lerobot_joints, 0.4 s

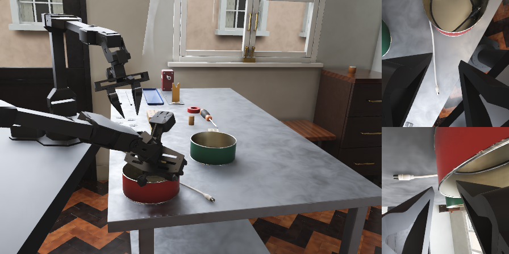R joints 47 34 80 15 21 -25, 476 10 64, 41 59 -70, -85 51 -7, 30. L joints 47 0 98 -3 64 159, 353 167 177, 25 -20 -95, -91 -37 -16, 36. Camera 490 -732 447, 4 95 -32, 100 -3 4
{"right_j1.pos": 47.3, "right_j2.pos": 33.6, "right_j3.pos": 80.2, "right_j4.pos": 15.3, "right_j5.pos": 21.2, "right_j6.pos": -25.4, "right_grip.pos": 45, "left_j1.pos": 47.3, "left_j2.pos": 0.0, "left_j3.pos": 97.6, "left_j4.pos": -3.0, "left_j5.pos": 63.9, "left_j6.pos": 158.9, "left_grip.pos": 54}

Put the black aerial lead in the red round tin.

{"right_j1.pos": 47.0, "right_j2.pos": 22.0, "right_j3.pos": 89.2, "right_j4.pos": 14.3, "right_j5.pos": 23.4, "right_j6.pos": -24.4, "right_grip.pos": 57, "left_j1.pos": 47.3, "left_j2.pos": 0.0, "left_j3.pos": 97.7, "left_j4.pos": -3.1, "left_j5.pos": 63.9, "left_j6.pos": 158.9, "left_grip.pos": 54}
